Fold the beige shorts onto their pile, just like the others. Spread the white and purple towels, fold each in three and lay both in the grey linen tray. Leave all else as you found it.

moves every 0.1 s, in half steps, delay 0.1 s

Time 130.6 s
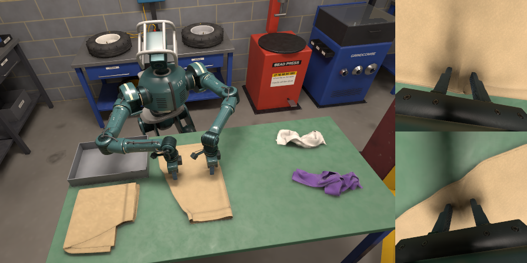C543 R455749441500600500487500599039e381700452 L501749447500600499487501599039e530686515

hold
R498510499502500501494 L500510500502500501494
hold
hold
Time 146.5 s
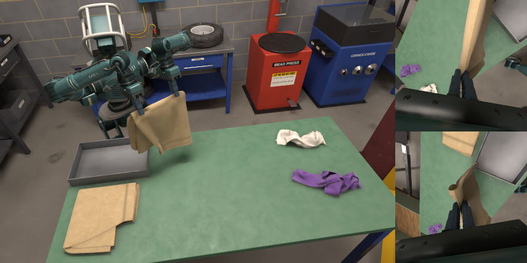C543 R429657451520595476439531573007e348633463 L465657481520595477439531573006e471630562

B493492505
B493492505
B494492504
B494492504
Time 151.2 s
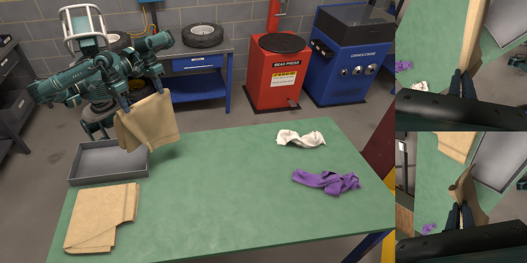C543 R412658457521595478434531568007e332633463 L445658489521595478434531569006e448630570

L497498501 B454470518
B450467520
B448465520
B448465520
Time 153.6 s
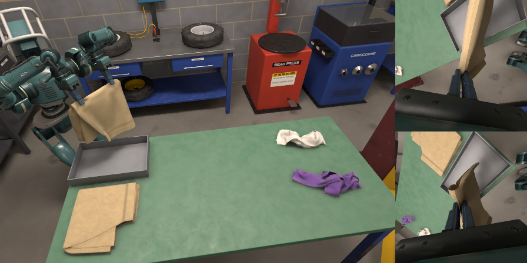C543 R360657472526595484419531551007e279633459 L384657511526595484420531551006e367630591

B494465522
B494464523
B494463524
B494463524
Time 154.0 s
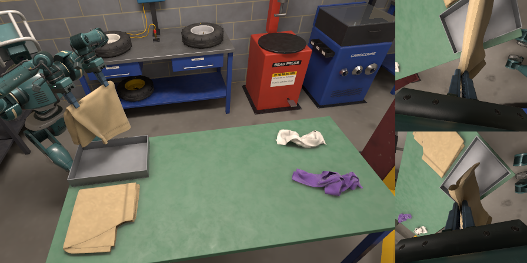C543 R356657467527595485416531545007e277633449 L378657507527595486416531545005e355630586

B493462524
B493461525
B494460525
B494461525
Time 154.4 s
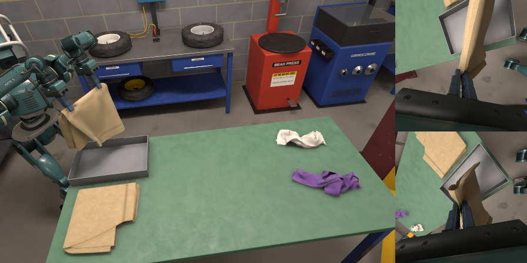C543 R353657462528595487413531539007e274633438 L371657504528595487414531540005e342630580

B494461524
B494462524
B494462524
B494463524
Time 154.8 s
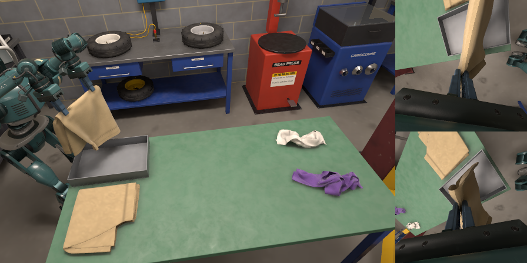C543 R349657455529595490410531532007e273633425 L364657498529595490411531532005e330630573

B494465523
B494467521
B494468520
B495469520
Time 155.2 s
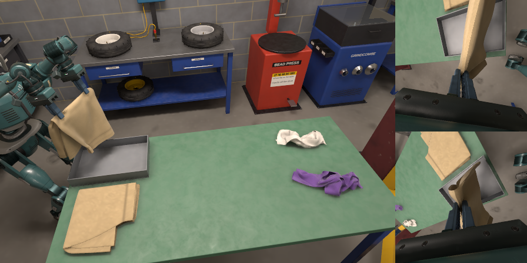C543 R346657449530595492408531526007e272633414 L358657494530595492409531526005e319630565

B495471519
B496474517
B496477515
B496479513
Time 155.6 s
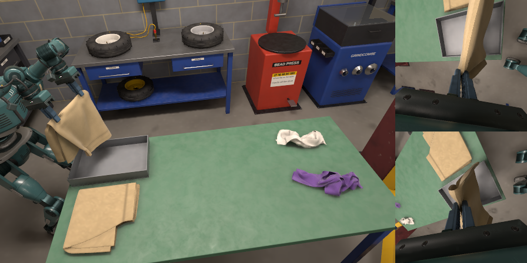C543 R344657444530595493407531521007e273633405 L354657490530595494407531521005e310630559

B497481511
B497484510
B498487508
B498490507
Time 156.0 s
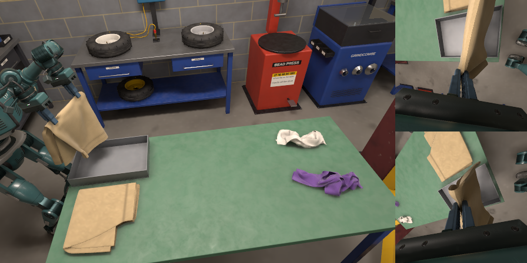C543 R343657441530595494406531517007e273633400 L351658487530595495407531518005e305630554

B499493505
hold
B500499500
B500498501
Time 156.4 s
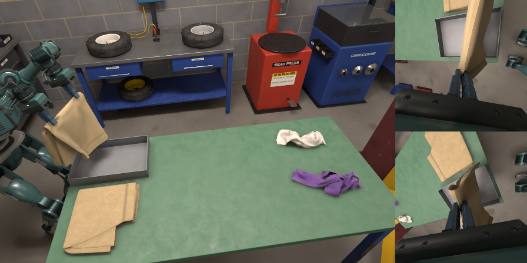C543 R343657440530595495406531516007e273633397 L351657486530595495406531517005e303630552

B501495502
B502491503
B503488505
B503485506
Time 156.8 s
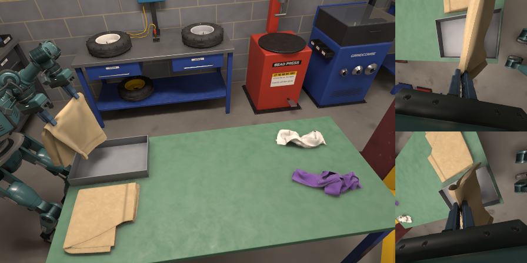C543 R343657438530595495406531516007e274633396 L351657484530595495406531516005e303630551

B504483507
B505480508
B505478509
B506476510
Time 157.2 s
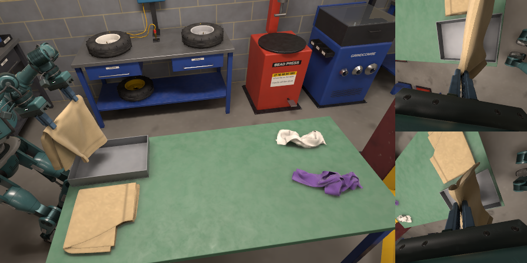C543 R345657433530595496406531513007e276633389 L351657479531595496406531514005e302630545

B506473510
B507471511
B507469512
B508468513
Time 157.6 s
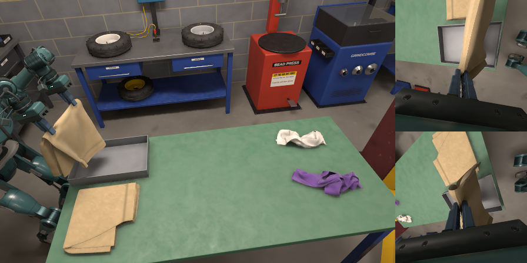C543 R348657425531595497405531510007e280633379 L353657471531595497406531511005e301630536

B508466514
B509464514
B509463515
B509463515
